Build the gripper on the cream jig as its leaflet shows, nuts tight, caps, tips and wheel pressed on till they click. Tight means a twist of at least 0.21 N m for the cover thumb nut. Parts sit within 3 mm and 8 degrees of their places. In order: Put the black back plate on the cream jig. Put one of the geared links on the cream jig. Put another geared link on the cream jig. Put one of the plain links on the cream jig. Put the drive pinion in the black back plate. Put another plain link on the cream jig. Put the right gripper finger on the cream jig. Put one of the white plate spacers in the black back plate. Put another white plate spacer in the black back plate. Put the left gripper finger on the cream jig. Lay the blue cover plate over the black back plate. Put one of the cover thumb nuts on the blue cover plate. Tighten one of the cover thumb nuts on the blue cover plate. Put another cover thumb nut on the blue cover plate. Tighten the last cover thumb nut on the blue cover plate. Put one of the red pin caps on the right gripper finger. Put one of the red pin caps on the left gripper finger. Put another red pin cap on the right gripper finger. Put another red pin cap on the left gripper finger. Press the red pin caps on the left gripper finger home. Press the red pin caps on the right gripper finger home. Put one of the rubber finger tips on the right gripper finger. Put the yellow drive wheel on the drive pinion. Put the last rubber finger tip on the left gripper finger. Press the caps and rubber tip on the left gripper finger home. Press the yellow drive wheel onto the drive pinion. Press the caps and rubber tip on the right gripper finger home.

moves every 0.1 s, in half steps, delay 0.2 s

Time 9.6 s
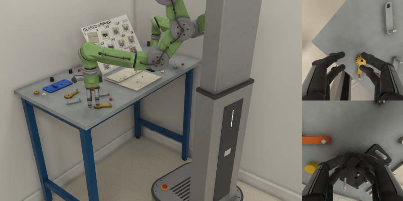C529 R506688726492599492502492400016t518484646i518516647m482514646r482481647e564619675 L433681580500600500486500599038t518527646i518473646m482473646r482526646e510626581

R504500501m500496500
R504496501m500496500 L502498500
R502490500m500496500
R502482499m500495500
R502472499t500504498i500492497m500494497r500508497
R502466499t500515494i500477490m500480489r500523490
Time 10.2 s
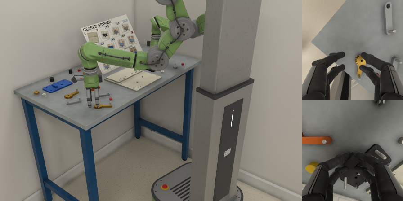C529 R506688726493599492502492400016t518484646i518517647m482510647r482481647e564619675 L433681580500600500486500599038t518527646i518473646m482473646r482526646e510626581

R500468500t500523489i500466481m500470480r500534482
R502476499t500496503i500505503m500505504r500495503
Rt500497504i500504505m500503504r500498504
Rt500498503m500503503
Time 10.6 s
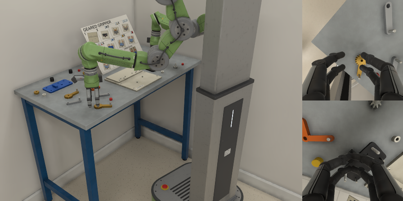C529 R506682726492599493502493400000t518493643i518504642m482501643r482491643e564618675 L433681580500600500486500599038t518527646i518473646m482473646r482526646e510626581

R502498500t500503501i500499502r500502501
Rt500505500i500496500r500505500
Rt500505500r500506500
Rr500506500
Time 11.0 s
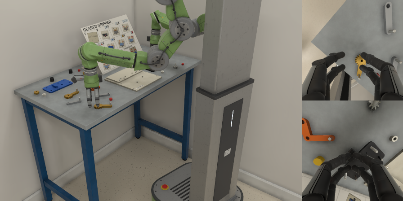C529 R506680726493599492502492400001t518491647i518508647m482505646r482489647e564618675 L433681580500600500486500599038t518527646i518473646m482473646r482526646e510626581

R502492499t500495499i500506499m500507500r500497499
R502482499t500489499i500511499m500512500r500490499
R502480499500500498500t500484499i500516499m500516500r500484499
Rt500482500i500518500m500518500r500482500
